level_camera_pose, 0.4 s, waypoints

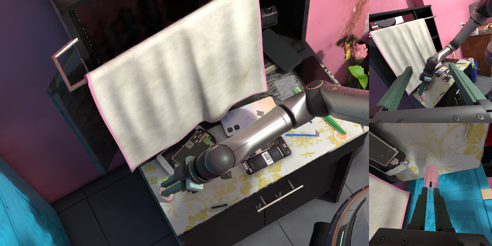R -221 1451 523, -66 75 -1, 2 0 -100, 13. L -117 1168 245, 24 7 97, 94 24 -25, 80. Camera 1518, -11 89 44, 99 12 0
R445863381434575499502500400013 L471792311524507597594524475080

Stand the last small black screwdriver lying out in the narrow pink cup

R447861381434575499502500400016
